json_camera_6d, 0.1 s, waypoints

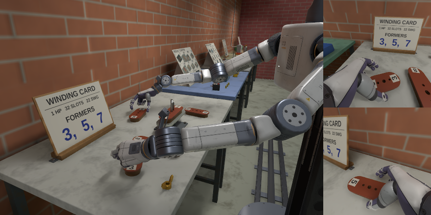R -126 6 1222, -23 94 -25, -96 -18 21, 82, tips 15 -2 124, 24 95 126, 6 96 125, -10 40 66, -22 39 60. L -96 166 720, -6 51 86, 99 11 1, 83, tips 15 2 124, 24 -96 125, 6 -95 125, -10 -40 66, -22 -39 60. Base. Camera 449, 0 -94 -33
{"right": {"position": [-0.126, 0.006, 1.222], "rotation": [-0.150, -0.287, -0.946, -0.962, -0.179, 0.207], "gripper": 0.082, "thumb": [0.015, -0.002, 0.124], "index": [0.024, 0.095, 0.126], "middle": [0.006, 0.096, 0.125], "ring": [-0.010, 0.040, 0.066], "little": [-0.022, 0.039, 0.060]}, "left": {"position": [-0.096, 0.166, 0.720], "rotation": [0.089, -0.854, 0.513, 0.994, 0.108, 0.008], "gripper": 0.083, "thumb": [0.015, 0.002, 0.124], "index": [0.024, -0.096, 0.125], "middle": [0.006, -0.095, 0.125], "ring": [-0.010, -0.040, 0.066], "little": [-0.022, -0.039, 0.060]}, "base": [0.000, 0.000, 0.000]}

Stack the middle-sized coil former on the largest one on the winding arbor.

{"right": {"position": [-0.128, 0.017, 1.219], "rotation": [-0.162, -0.240, -0.957, -0.961, -0.183, 0.208], "gripper": 0.082, "thumb": [0.015, -0.002, 0.124], "index": [0.024, 0.095, 0.126], "middle": [0.006, 0.096, 0.125], "ring": [-0.010, 0.039, 0.066], "little": [-0.021, 0.039, 0.060]}, "left": {"position": [-0.096, 0.166, 0.720], "rotation": [0.089, -0.854, 0.513, 0.994, 0.108, 0.008], "gripper": 0.084, "thumb": [0.015, 0.003, 0.125], "index": [0.024, -0.096, 0.125], "middle": [0.006, -0.096, 0.126], "ring": [-0.010, -0.041, 0.066], "little": [-0.021, -0.039, 0.060]}, "base": [0.000, 0.000, 0.000]}
